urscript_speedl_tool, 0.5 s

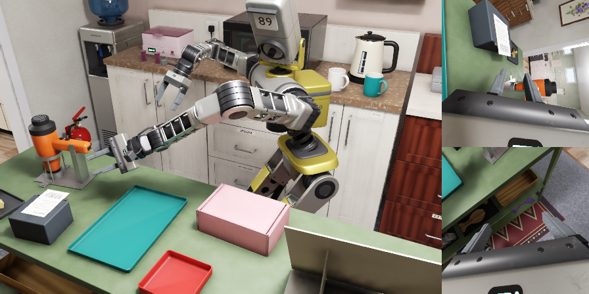R -224 613 1423, -49 79 -38, -61 0 79, 108. L -387 627 996, -94 32 -14, -35 -82 45, 36. Base. Camera 770, -1 50 87, 100 2 0

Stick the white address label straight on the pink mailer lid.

speedl(in_tool([0.000, 0.000, 0.000, 0.00, 0.00, 0.00]), a=5) # right
rq_move(4) # right
speedl(in_tool([0.008, 0.012, 0.035, 0.18, 0.29, -0.11]), a=5) # left
rq_move(171) # left
set_base([0.000, 0.000, 0.000])
